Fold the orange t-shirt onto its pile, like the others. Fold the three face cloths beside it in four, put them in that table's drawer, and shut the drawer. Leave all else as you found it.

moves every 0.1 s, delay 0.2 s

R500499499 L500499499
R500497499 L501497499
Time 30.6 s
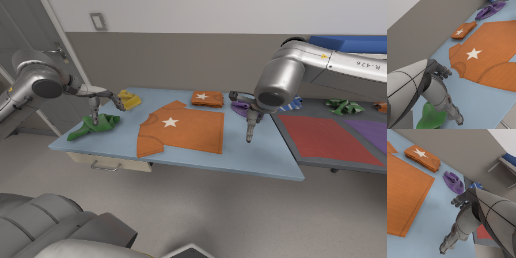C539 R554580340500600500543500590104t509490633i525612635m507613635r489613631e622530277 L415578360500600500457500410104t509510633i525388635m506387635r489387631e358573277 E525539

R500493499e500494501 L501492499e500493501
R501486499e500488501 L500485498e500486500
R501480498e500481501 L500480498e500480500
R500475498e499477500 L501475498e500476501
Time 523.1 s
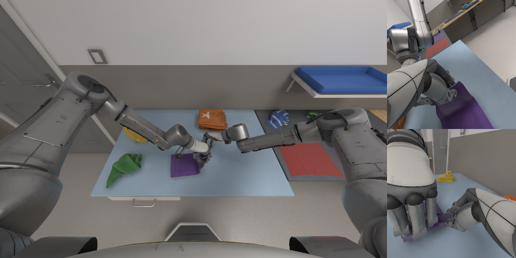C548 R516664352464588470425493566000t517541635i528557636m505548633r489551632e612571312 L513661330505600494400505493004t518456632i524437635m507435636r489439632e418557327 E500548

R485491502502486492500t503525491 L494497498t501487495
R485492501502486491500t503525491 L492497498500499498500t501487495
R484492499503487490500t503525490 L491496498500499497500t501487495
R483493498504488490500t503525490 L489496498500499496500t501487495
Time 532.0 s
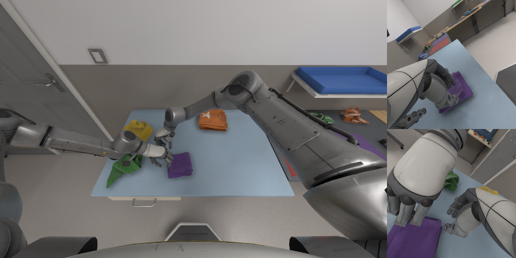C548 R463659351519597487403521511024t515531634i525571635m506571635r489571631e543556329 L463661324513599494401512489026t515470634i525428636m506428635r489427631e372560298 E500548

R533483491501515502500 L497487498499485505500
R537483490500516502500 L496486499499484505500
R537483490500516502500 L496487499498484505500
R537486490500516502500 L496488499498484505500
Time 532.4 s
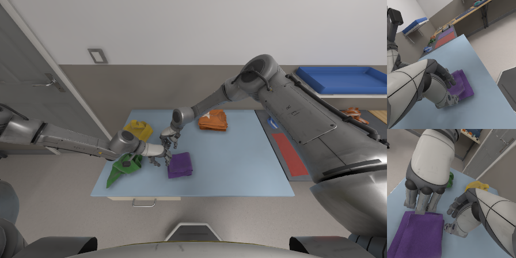C548 R473655349515598486405518527024t515531634i525571635m506571635r489571631e552544330 L462657324509599494404507473026t515470634i525428636m506428635r489427631e372554298 E500548

R537487489500516501500 L496489499498484505500
R538489489500516501500 L496490499498484505500
R538491488501516501500e516476494 L496490500498484504500
R539493488500516500500e519483495 L496490500498484503500
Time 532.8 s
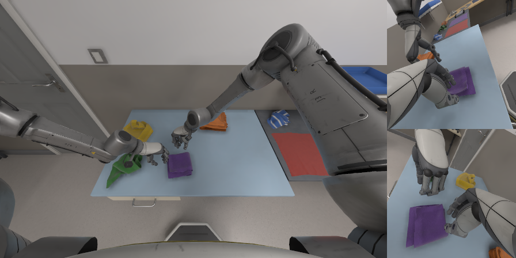C548 R490648344507598484415515551024t515531634i525571635m506571635r489571631e562526328 L459652324503600492414499449026t515470634i525428636m506428635r489427631e373542300 E500548

R540494488500516500500e523486495 L497490499498484502500
R540494487500516500500e527490494 L497491499498484501500
R540495486500516500500e531494494 L497492500498485501500e497499495
R540494486500516499500e539498492 L496492501498484501500
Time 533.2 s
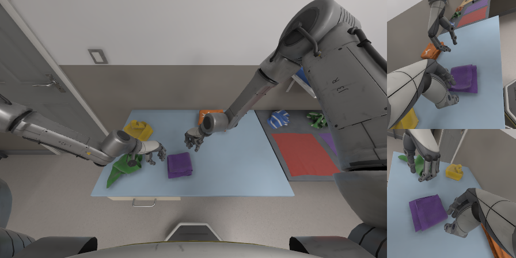C548 R504646340503599483428513568024t515531634i525571635m506571635r489571631e569520326 L457649324502599489427494432026t515470634i525428636m506428635r489427631e374539300 E500548

R541495485500516499500e545503491 L496492500498484501500e496501496
R542496484500515499500e547507489 L497492500498484501500e496501495
R542496484500515500500e548509485 L497492501498484501500e498501498
R541498483500516500500e552514482 L497494501498484501500
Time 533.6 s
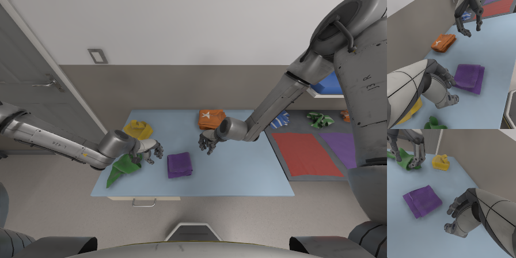C548 R523643334498599483449514585024t515531634i525571635m506571635r489571631e590519321 L455645325504599486448490415026t515470634i525428636m506428635r489427631e371538297 E500548

R540498484500516500500e556519477 L498494500498485501500
R534499487500512500500e547518477 L499495500498488501500
R525499490500509500500e534513481 L499496500499491501500
R513500494e518507490
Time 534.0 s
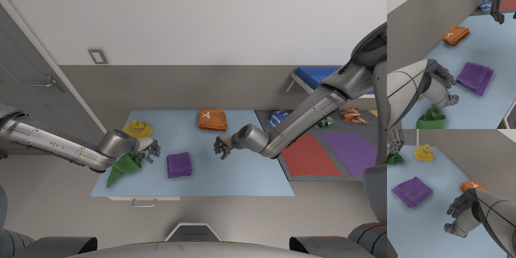C548 R537642328495599484467513593024t515531634i525571635m506571635r489571631e608524314 L453643325506599484466487407026t515470634i525428636m506428635r489427631e371538297 E500548

R503499497e504501498
Re499500501 L499500499500500500500
hold
hold
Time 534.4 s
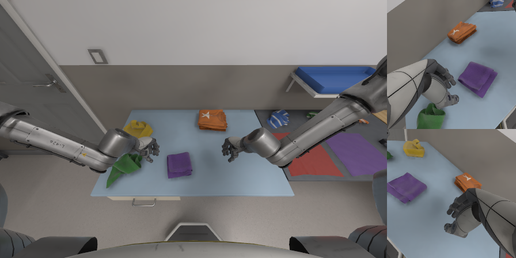C548 R544642326493599484475513596024t515531634i525571635m506571635r489571631e617528309 L453642326507598484474486405026t515470634i525428636m506428635r489427631e371538297 E500548

R501499499
hold
B500502500
B500510500
